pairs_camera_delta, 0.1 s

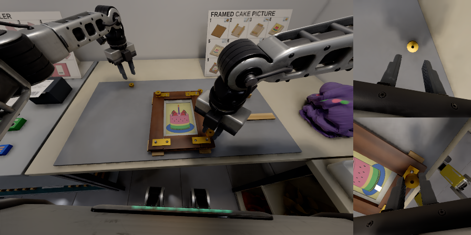R 103 43 354, 0 60 80, 74 53 -40, 25. L -226 -206 559, 0 61 79, 59 -64 49, 38. Base. Head 2 53. Camera 407, 0 -60 -80

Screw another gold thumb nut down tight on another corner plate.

R: position x=+0 y=+1 z=+0 rotation rx=+0.1 ry=-0.2 rz=-0.2 grip=-25 | L: position x=-7 y=+0 z=+10 rotation rx=+0.1 ry=-2.0 rz=-2.5 | head pan=-0.1 tilt=-0.1
